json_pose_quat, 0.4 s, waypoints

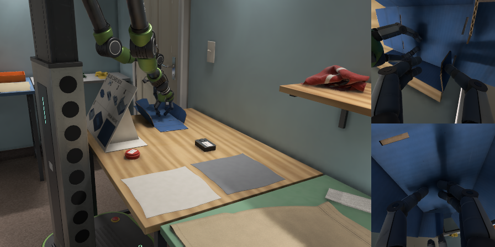R 497 185 22, 4 37 -93, -92 37 11, 18, tips 0 -18 145, 12 17 147, -12 17 146. L 541 280 85, -9 -48 -87, 20 85 -49, 45, tips 0 32 146, 12 -30 147, -12 -30 147. Base. Camera -481 -1243 537, 60 74 -32, 78 -62 3
{"right": {"position": [0.497, 0.185, 0.022], "rotation": [0.119, -0.542, 0.819, 0.146], "gripper": 0.018, "thumb": [0.000, -0.018, 0.145], "index": [0.012, 0.017, 0.147], "middle": [-0.012, 0.017, 0.146]}, "left": {"position": [0.541, 0.280, 0.085], "rotation": [0.019, -0.108, -0.962, 0.251], "gripper": 0.045, "thumb": [0.000, 0.032, 0.146], "index": [0.012, -0.030, 0.147], "middle": [-0.012, -0.030, 0.147]}, "base": [0.000, 0.000, 0.000]}

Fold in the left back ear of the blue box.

{"right": {"position": [0.492, 0.181, 0.010], "rotation": [0.111, -0.540, 0.821, 0.147], "gripper": 0.030, "thumb": [0.000, -0.027, 0.148], "index": [0.012, 0.022, 0.149]}, "left": {"position": [0.549, 0.258, 0.084], "rotation": [0.003, -0.012, -0.963, 0.270], "gripper": 0.044, "thumb": [0.000, 0.031, 0.145], "index": [0.012, -0.031, 0.147]}}
